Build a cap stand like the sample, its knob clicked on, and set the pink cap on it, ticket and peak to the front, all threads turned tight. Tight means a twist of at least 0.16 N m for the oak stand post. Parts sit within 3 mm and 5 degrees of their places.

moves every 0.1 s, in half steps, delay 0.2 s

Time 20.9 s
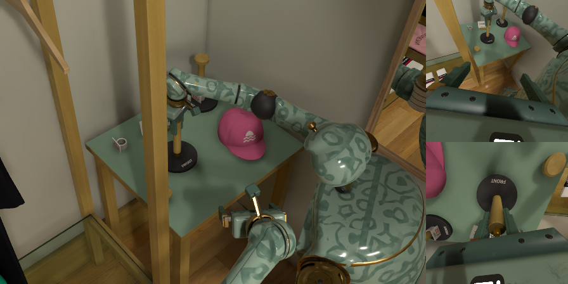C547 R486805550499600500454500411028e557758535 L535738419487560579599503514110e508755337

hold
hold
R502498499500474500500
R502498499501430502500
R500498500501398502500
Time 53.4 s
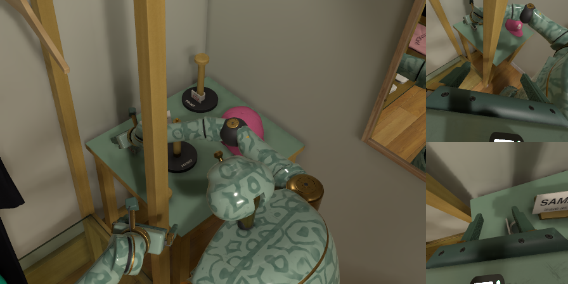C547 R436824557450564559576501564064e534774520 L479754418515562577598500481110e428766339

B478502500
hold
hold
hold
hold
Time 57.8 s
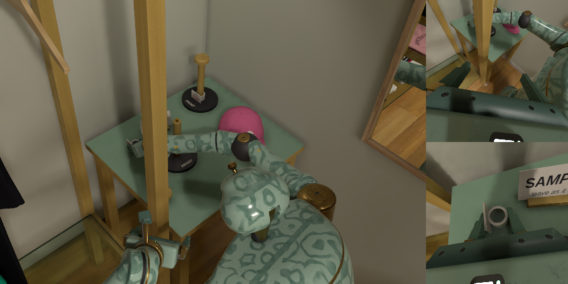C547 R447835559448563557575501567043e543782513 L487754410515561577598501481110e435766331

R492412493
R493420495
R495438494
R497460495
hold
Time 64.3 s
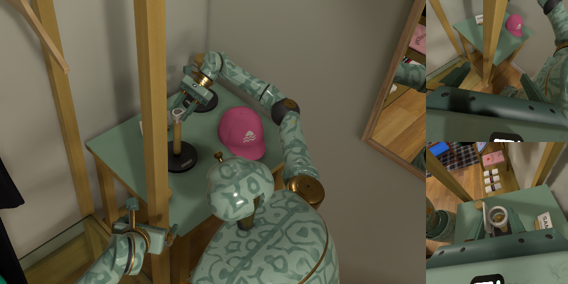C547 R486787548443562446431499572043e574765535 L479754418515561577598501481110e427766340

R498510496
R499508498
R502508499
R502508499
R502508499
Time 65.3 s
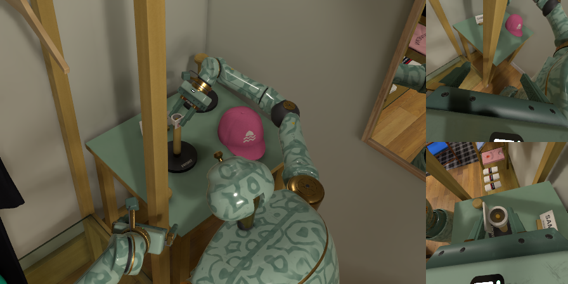C547 R485792547444563446431500572043e574767535 L479754418515561577598501481110e427766340

hold
hold
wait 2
R502518499
R502540499
R500564500500498500500
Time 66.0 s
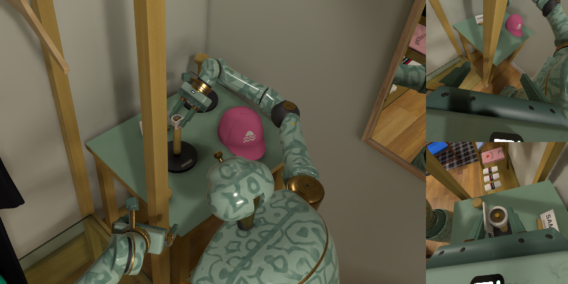C547 R485793547444563446431500572043e574768535 L479754418515561577598501481110e427766340

R500580500
R501590497
R502590499
R502588499
R500582500
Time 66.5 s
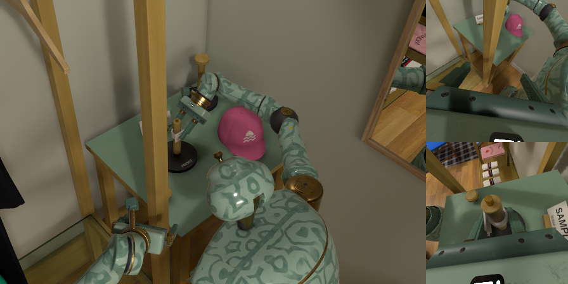C547 R485811547445563446430500571043e574776535 L479754418515562577598501481110e427766340

R500564500
R502546499
R502530499
R500520500
R500510500
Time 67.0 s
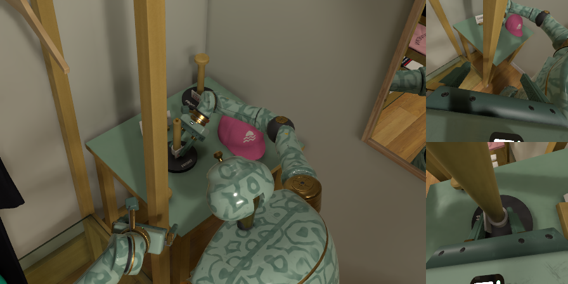C547 R485830547444563446430500571043e573784534 L479754418515562577598501481110e427766340

hold
hold
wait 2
R502500499500500500532
hold
hold
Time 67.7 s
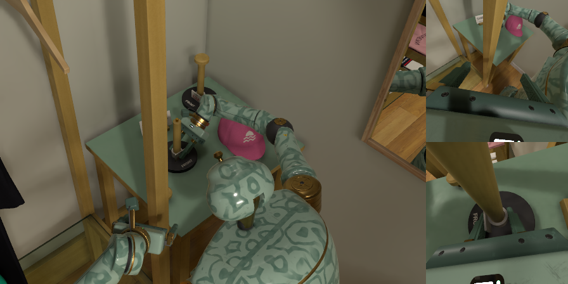C547 R485833547445563446430500572043e572786534 L479754418515561577598501481110e427766340

hold
R504492503
R512480510
R521468519
R529458526
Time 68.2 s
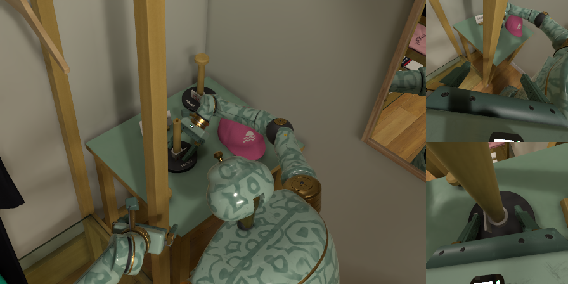C547 R486833548445563446430500572075e572786534 L479754418515562577598501481110e427766340

R532454529
R529458526
R520470517
R510486506
hold
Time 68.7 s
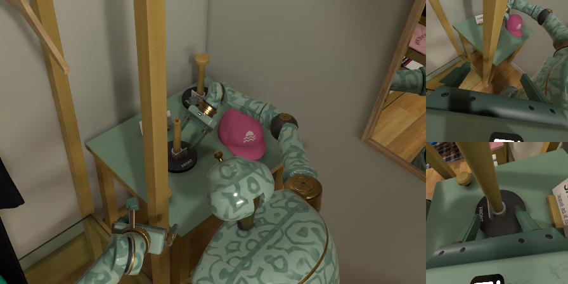C547 R492823554444563446430500572075e575781535 L479754418515561577598501481110e427766340

hold
R510494484500502500500
R522488464502504499500
R534480438502506499500e589486496
R540478420501508497500
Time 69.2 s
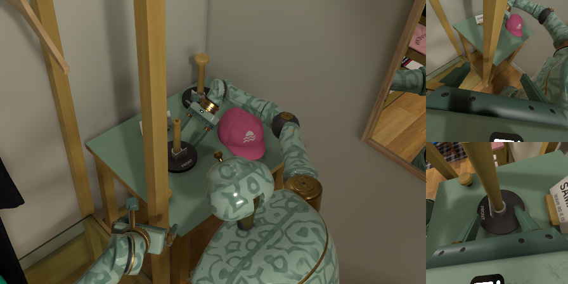C547 R494821554444563446430500572075e578780535 L479754418515562577598500481110e427766340

R537478403501510497500
R532480395503510496500
R522484391503510496500
R511486387501510497500
R495494386501512497500
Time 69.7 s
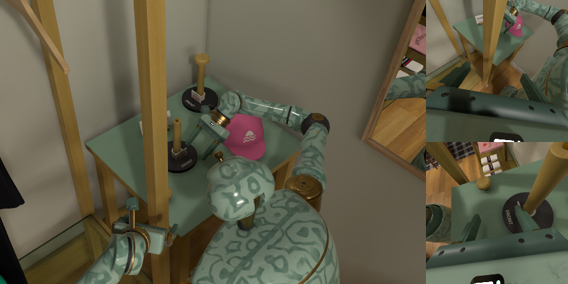C547 R503816532442566453437499577075e602777532 L479754418515561577598500481110e427766340

R478502393501512497500
R453514405501510497500
R432524427501510497500e428504522
R420534464501510497500
R419536498501510497500
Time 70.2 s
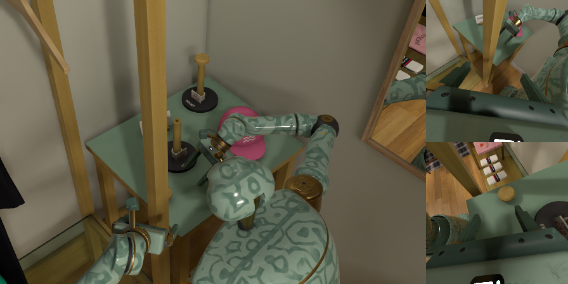C547 R500816504439568460445500583075e605776531 L479754418515562577598501481110e427766340

R435534517501508497500
R455524522502506499500
R477512516
hold
hold
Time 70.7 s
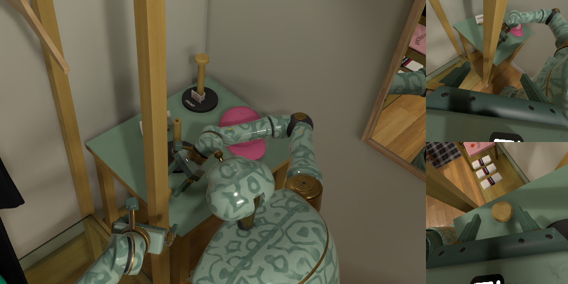C547 R482824502438570464451501587075e587779535 L479754418515562577598501481110e427766340

hold
hold
R494514496
R488528495
R485536492
R484536490
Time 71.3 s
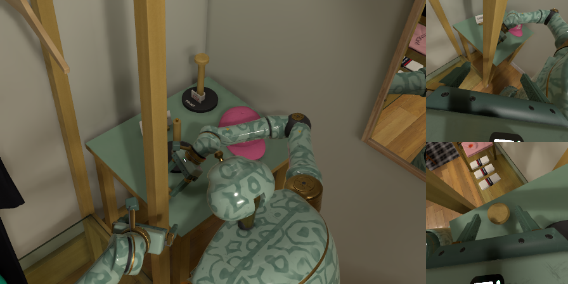C547 R480826502437570465452500587075e585780535 L479754418515561577598501481110e427766340

R487536491500502500500
R487530493
R493516495
hold
hold
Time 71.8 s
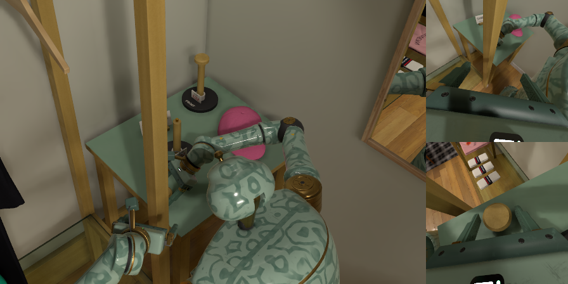C547 R476835500437570465452501588075e580785534 L479754418515562577598501481110e427766340

hold
hold
R500500500500500500460
R500500500500500500460
R502500499500500500460
R502500499500500500490
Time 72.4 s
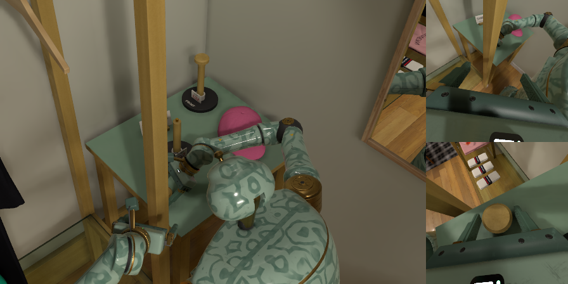C547 R476836500437570465452501588058e580785534 L479754418515561577598501481110e427766340

R500490500500500500490
R500472500500500500490
R495456507500504500500
R489448519500514500500
R482440531500524500500e496466504
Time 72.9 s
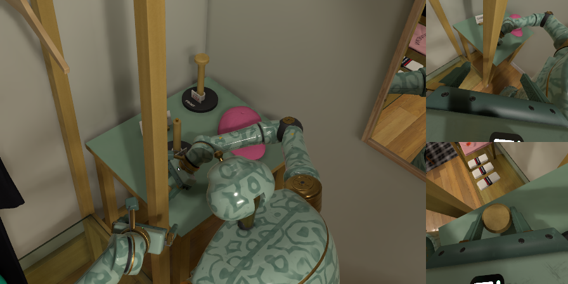C547 R476832500437570466453501588056e580784534 L479754418515562577598501481110e427766340

R476432541500532500500
R472428547500534500500
R474426551502536499500
R476426555503536501500
R477428556501536502500
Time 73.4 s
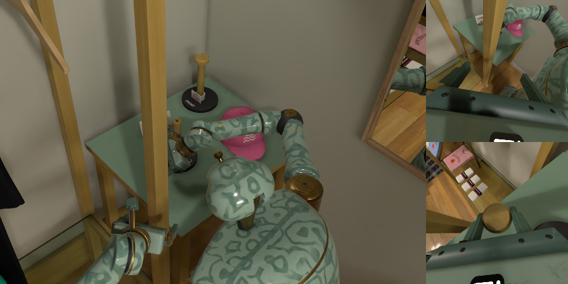C547 R470816510431570482476501597056e578776535 L479754418515561577598501481110e427766340

R478432560500536500500
R482432563500536500500
R486434565501536502500
R488436566501536502500
R493440571502536499500
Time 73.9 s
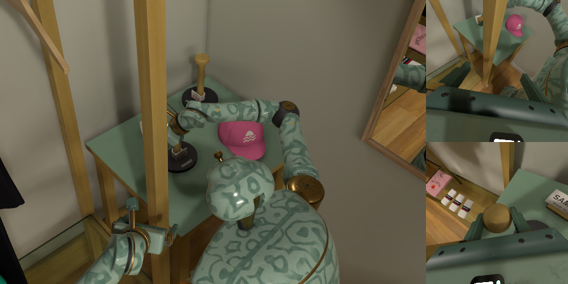C547 R464798526429570505508501600056e574767535 L479754418515561577598501481110e427766340

R498444572502536499500
R511450575500536500500
R525458577500536500500e502470495
R543472568500536500500e519476497
R563490547503536501500
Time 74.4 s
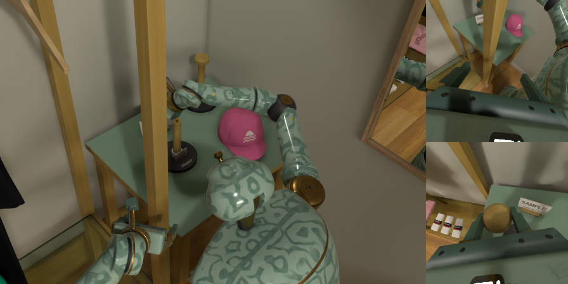C547 R463783546435571528540501592056e570759533 L479754418515561577598501481110e427766340

R575508521502534499500
R573518495500532500500
R560518481500526500500
R543516479499518498500
R525510483499512498500
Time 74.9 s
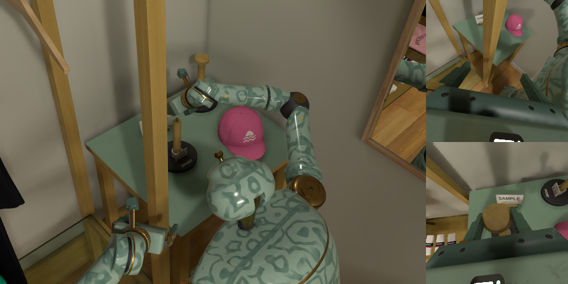C547 R480784553446570547566501575056e579756534 L479754418515561577598500481110e427766340

hold
R503500496
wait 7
R500500500
R500504500
R500508500
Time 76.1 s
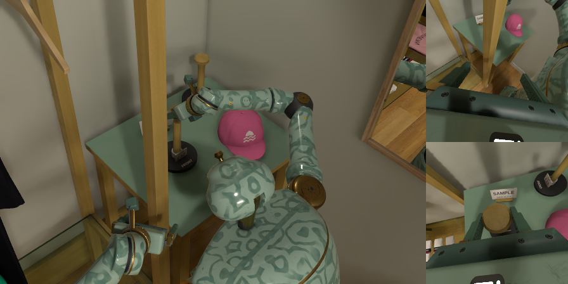C547 R485786551450571550572501570056e582756533 L479754418515561577598501481110e427766340

R502510499
R502510499
R502510499
R502514499499500498500
R500512500
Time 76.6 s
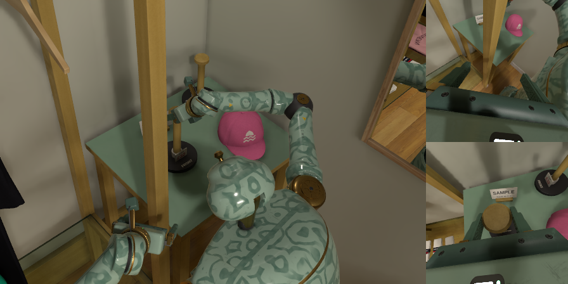C547 R484787551450570550572501570056e582757534 L479754418515561577598501481110e427766340

R500506500
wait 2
R500504500
R501506502
R499510503
R499512503
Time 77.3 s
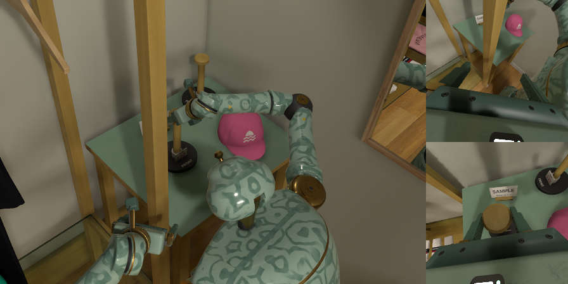C547 R484790551450571550572501570056e582758534 L479754418515561577598501481110e427766340

R497516504
R497518504
R497522504
R496524506
hold
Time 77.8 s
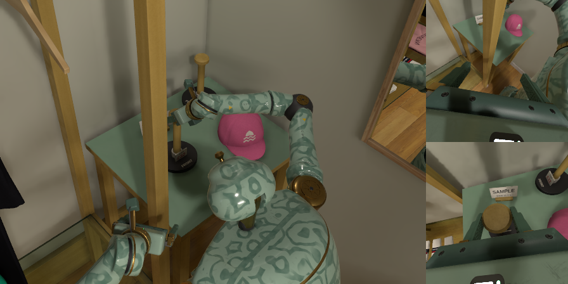C547 R484790551450570551572501570056e582759534 L479754417515561578598501481110e427766340

hold
hold
R498518505
R499512503
R500504500
R502496499
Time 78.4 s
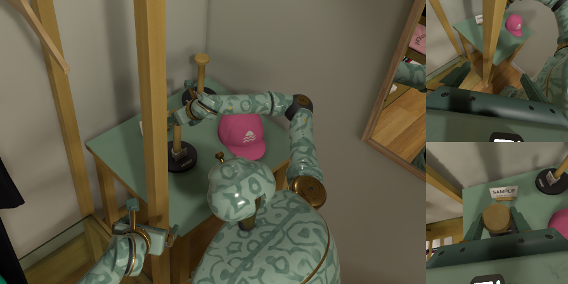C547 R484790551450570551572501570056e582759534 L479754417515561578598501481110e427766340

hold
R502494499
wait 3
R500498500
R500500500500500500518
hold
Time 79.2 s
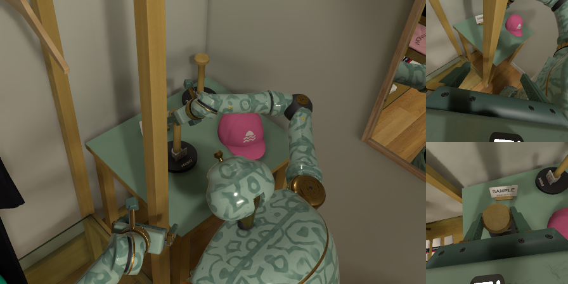C547 R484790551450571550571501570056e582759534 L479754418515561577598501481110e427766340

hold
hold
R501500497
R507492492
R515482486
R521470479
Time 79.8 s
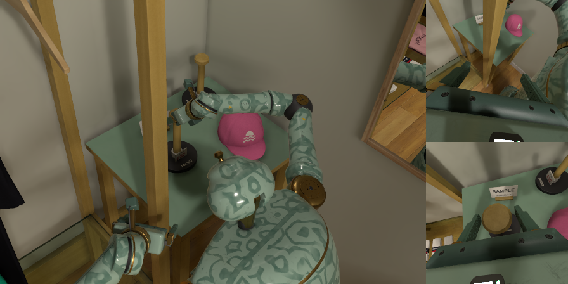C547 R484790551450571550572501570074e582759534 L479754418515561577598501481110e427766340

R523464475
R523466475
R519474479
R510484488
hold
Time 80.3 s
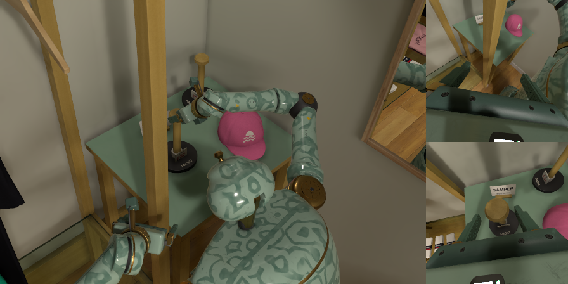C547 R489783545450571550571501570074e586756533 L479754418515561577598501481110e427766340

hold
hold
hold
R502496499 L502496499
R504488498e501490497 L502490499e503490496
R504476498e502484495 L503480496e508480489
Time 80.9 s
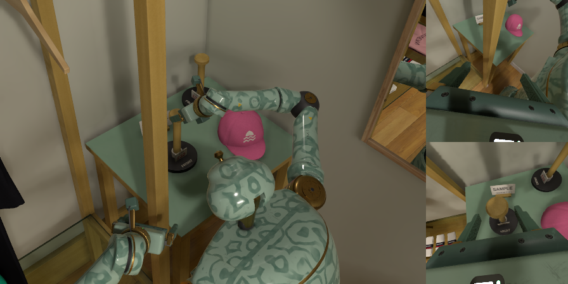C547 R491781544451571550571501570074e587755533 L479754418515561577598501481110e427766340

R503466496e500480496 L504468496501500502500e512472488
R503458496501500502500e501472493 L504460496e514462484
R501452497e500468491 L504454498e513458489
R502446499e497464490 L502446499e511454495
R502446499e499460489 L500446500e513454491
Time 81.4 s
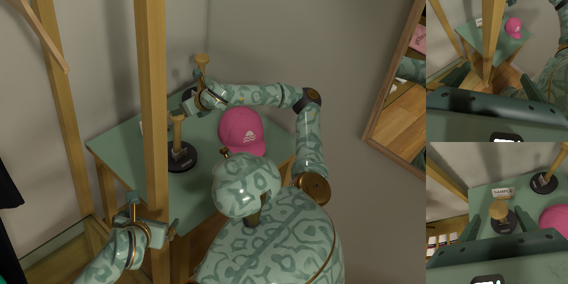C547 R491773544450570550572501570074e587750532 L480747417514561578598501481110e429759338

R502450499e501458488 L501450497e513456487
R501456497e501458488 L501456497e515458486
R500454500e501458488 L500454500e513456487
R502454499e501458488 L500452500e513456489
R502454499e501458488 L502452499e513456489
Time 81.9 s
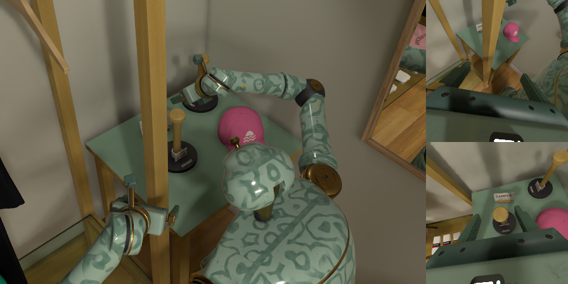C547 R491759543450571550572501570074e587739529 L480733417515561578598501481110e433747335

R502456499e500458491 L502454499e513456489
R500454500e500458491 L500454500e511458490
R500454500e499458489 L500454500e512458492
R500454500e500458491 L500454500e511458490
R501456497e500458491 L500456500e511458490
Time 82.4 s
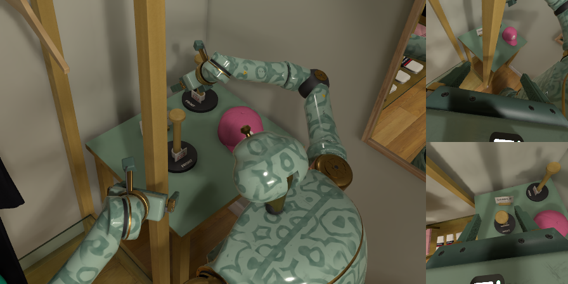C547 R491747544450571550572501570074e587728526 L480721417515561578598501481110e436735333

R500454500e500458491 L500454500e511456490
R500456500e500458491 L500454500e511456490
R500454500e500456491 L500452500e510456493
R502456499e498458492 L500454500e510456493
R500454500e498458492 L500454500e508456494
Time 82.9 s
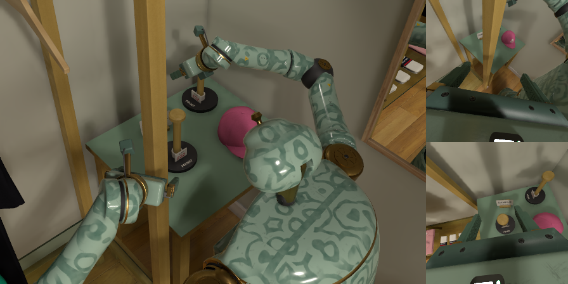C547 R491735544450570550572501570074e587717523 L479709417515561578598501481110e439723331

R500460500499500498500e498460492 L500458500e508460494
R500462500e498460492 L500460500e508460494
R500466500e499464494 L500464500e510460488
R500472500e500472496 L500472500499500498500e508468489
R500484500 L500482500e504482494
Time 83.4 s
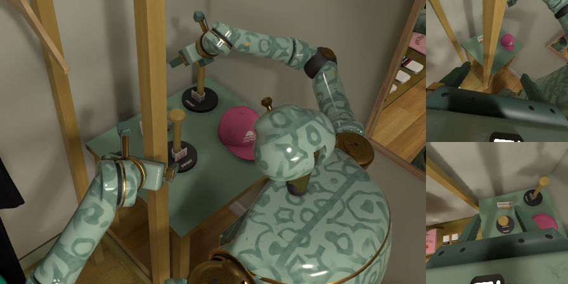C547 R491724544451571550572500570074e587705521 L479697418515561578598501481110e441711329

L498492501
hold
hold
hold
hold
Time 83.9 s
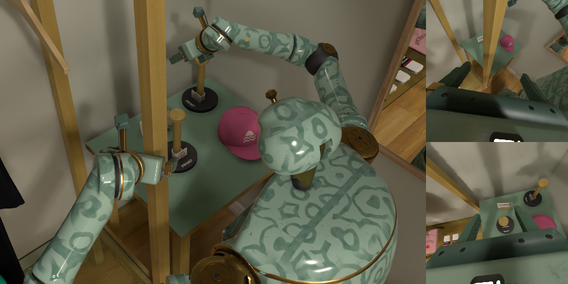C547 R491722544451571550572500570074e587702520 L479695418515562577598500481110e442707328

hold
R499500498
R496504496498496501500
R490512489495492503500
R485522483493488504500
R479530475490484507500e501518502
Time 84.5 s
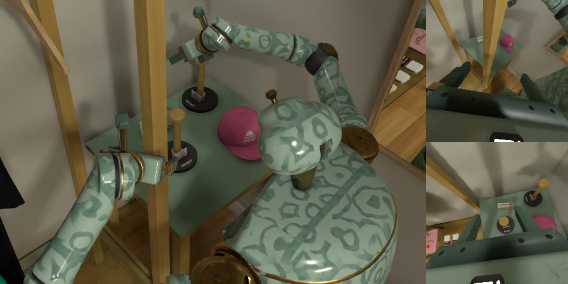C547 R490722544450571549571501571074e587702520 L479694418515562577598500481110e442707328

R474536466487482511500e508522503
R471540459484478512500e508526503
R469546451480476514500e505532502
R467544443477476521500e510536502
R467542434474476524500e516540501
